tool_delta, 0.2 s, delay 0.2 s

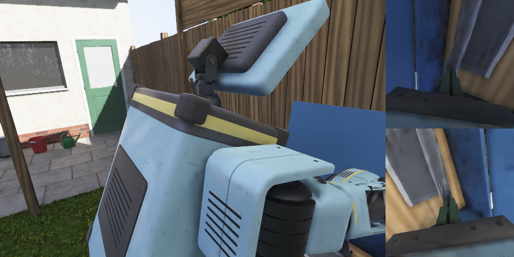R 522 618 688, 37 91 16, 84 -41 35, 3. L 423 618 917, 38 91 15, -84 40 -36, 3. Base. Camera 776, -2 28 96, 100 6 0

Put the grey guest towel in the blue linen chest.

R500481506499500500501 L500518506501500500501 B500500500
